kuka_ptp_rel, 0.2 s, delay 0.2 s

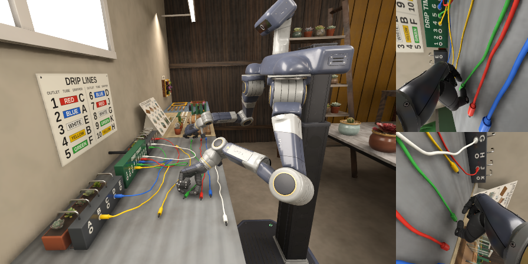R joints 86 41 -104 107 -10 -74 17, 452 -394 28, 0 -66 -76, 100 0 0, 10, tips 18 29 107, 18 65 108, 6 44 74, -10 40 66, -21 39 60. L joints 71 38 -119 111 -19 -78 26, 442 223 3, 23 62 -75, -94 35 0, 9, tips 17 -30 106, 17 -65 108, 6 -43 74, -10 -40 66, -21 -39 59. Torso joints 561. Base. Camera 366 846 458, 3 -95 -30, -100 -2 -4

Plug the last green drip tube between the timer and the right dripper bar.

R: PTP_REL {A1 0.54, A2 -0.42, A3 -0.85, A4 -1.05, A5 -0.72, A6 1.20, A7 0.53}
R: GRIP(9.7)
L: PTP_REL {A1 -0.03, A2 0.45, A3 -0.07, A4 -0.20, A5 0.39, A6 1.07, A7 -0.34}
L: GRIP(9.0)
